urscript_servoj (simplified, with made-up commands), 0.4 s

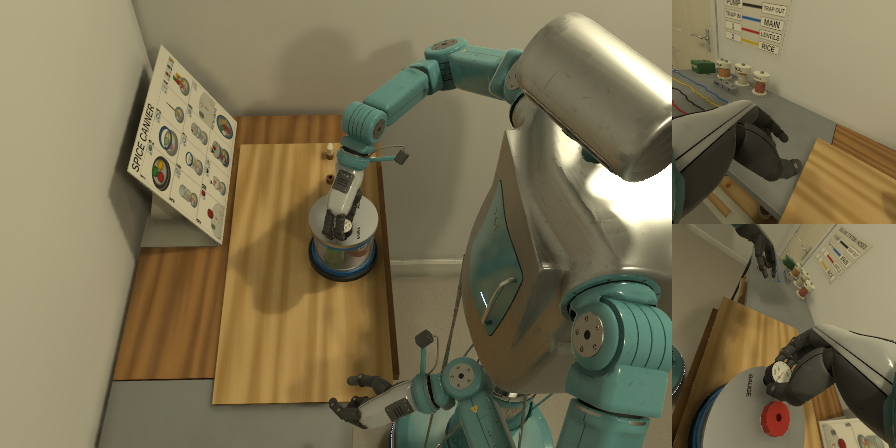R joints 33 58 -44 125 67 -60 -8, 372 -183 177, 0 1 -100, 51 86 1, 31, tips 15 23 124, 24 69 125, 5 69 125. L joints 21 51 -76 133 -33 -80 156, 376 162 151, 63 -53 -57, -64 -76 0, 20, tips 15 -23 124, 15 -71 125, 7 -43 74. Torso joints 438. Base. Camera 385 593 1180, 0 -62 -79, -100 1 -1
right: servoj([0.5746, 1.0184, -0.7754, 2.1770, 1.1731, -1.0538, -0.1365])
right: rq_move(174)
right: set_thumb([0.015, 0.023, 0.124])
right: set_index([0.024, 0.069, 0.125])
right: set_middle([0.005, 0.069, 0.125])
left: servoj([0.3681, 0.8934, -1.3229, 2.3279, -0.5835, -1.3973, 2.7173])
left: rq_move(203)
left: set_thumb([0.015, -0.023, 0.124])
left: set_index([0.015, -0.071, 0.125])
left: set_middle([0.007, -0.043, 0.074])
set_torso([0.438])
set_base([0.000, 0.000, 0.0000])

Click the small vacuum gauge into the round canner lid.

right: servoj([0.5502, 1.0047, -0.7942, 2.1433, 1.1515, -1.0282, -0.1602])
right: rq_move(212)
right: set_thumb([0.019, 0.064, 0.106])
right: set_index([0.021, 0.048, 0.118])
right: set_middle([0.005, 0.049, 0.116])
left: servoj([0.3726, 0.8910, -1.3201, 2.3252, -0.5752, -1.3961, 2.7139])
set_base([0.000, 0.000, 0.0001])
